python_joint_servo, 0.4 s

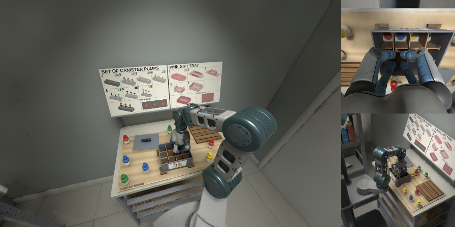R joints 39 -60 -7 129 0 58 -24, 435 -8 111, 0 0 -100, 70 72 0, 24, tips 0 -22 158, 21 0 157, 0 21 157, -21 0 157. Torso joints 578. Base. Camera 25 144 704, 78 -18 -60, -22 -97 0
arm.servo_j([0.678, -1.054, -0.128, 2.258, 0.004, 1.014, -0.427])
arm.gripper.move(0.024)
arm.move_thumb(0.000, -0.022, 0.158)
arm.move_index(0.021, 0.000, 0.157)
arm.move_middle(0.000, 0.021, 0.157)
arm.move_ring(-0.021, 0.000, 0.157)
torso.move(0.578)
base.move(0.000, 0.000, 0.000)

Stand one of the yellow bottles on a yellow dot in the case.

arm.servo_j([0.717, -0.997, -0.036, 1.963, 0.004, 1.218, -0.523])
arm.move_thumb(0.000, -0.021, 0.158)
arm.move_index(0.021, 0.000, 0.158)
arm.move_middle(0.000, 0.021, 0.158)
arm.move_ring(-0.021, 0.000, 0.158)
